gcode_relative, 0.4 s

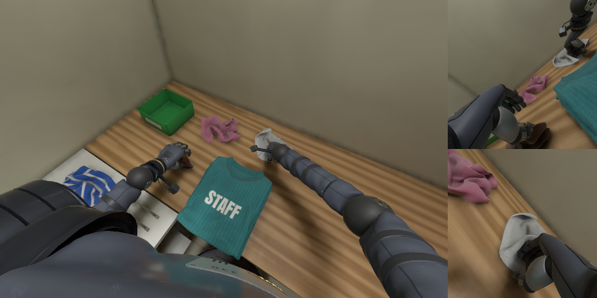R 636 -23 16, 1 0 -100, 99 11 1, 27, tips 15 25 124, 21 68 126, 4 68 125, -12 69 122, -28 71 109. L 424 311 134, 42 0 -91, -90 16 -42, 35, tips 15 -22 124, 21 -72 126, 4 -72 125, -12 -72 122, -27 -75 109. Base. Head 20 54. Camera 117 25 749, 55 20 -81, 34 -94 0

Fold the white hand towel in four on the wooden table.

T1 G91 G1 X2.1 Y-0.4 Z0.3 A0.0 B0.0 C0.0 S15.1
T1 M100 (thumb) 0.1 5.8 0.0
T1 M100 (index) 0.1 -9.8 -0.7
T1 M100 (middle) 0.0 -9.8 -0.9
T1 M100 (ring) 0.0 -8.5 0.0
T1 M100 (little) -0.2 -8.5 0.1
